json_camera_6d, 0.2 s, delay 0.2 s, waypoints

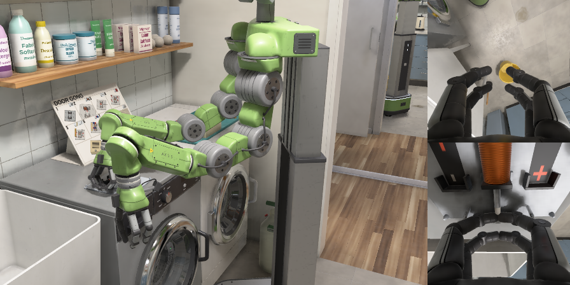R -399 175 1609, -13 99 5, 92 14 -38, 0, tips 18 -7 130, 18 5 130, -18 6 130, -18 -6 130. L -204 249 1153, 5 96 28, 61 19 -77, 24, tips 18 20 147, 18 -20 147, -18 -20 146, -18 20 146. Base. Camera 1573, 0 -94 -34
{"right": {"position": [-0.399, 0.175, 1.609], "rotation": [0.380, 0.001, 0.925, 0.916, 0.139, -0.377], "gripper": 0.000, "thumb": [0.018, -0.007, 0.130], "index": [0.018, 0.005, 0.130], "middle": [-0.018, 0.006, 0.130], "ring": [-0.018, -0.006, 0.130]}, "left": {"position": [-0.204, 0.249, 1.153], "rotation": [0.789, -0.211, 0.577, 0.612, 0.193, -0.767], "gripper": 0.024, "thumb": [0.018, 0.020, 0.147], "index": [0.018, -0.020, 0.147], "middle": [-0.018, -0.020, 0.146], "ring": [-0.018, 0.020, 0.146]}, "base": [0.000, 0.000, 0.000]}

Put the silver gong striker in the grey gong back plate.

{"right": {"position": [-0.388, 0.168, 1.629], "rotation": [0.377, -0.004, 0.926, 0.918, 0.136, -0.373], "gripper": 0.000, "thumb": [0.018, 0.004, 0.123], "index": [0.018, -0.009, 0.121], "middle": [-0.018, -0.009, 0.120], "ring": [-0.018, 0.009, 0.120]}, "left": {"position": [-0.204, 0.248, 1.154], "rotation": [0.788, -0.214, 0.578, 0.614, 0.188, -0.767], "gripper": 0.022, "thumb": [0.018, 0.020, 0.147], "index": [0.018, -0.020, 0.147], "middle": [-0.018, -0.020, 0.147], "ring": [-0.018, 0.020, 0.147]}, "base": [0.001, 0.000, 0.000]}
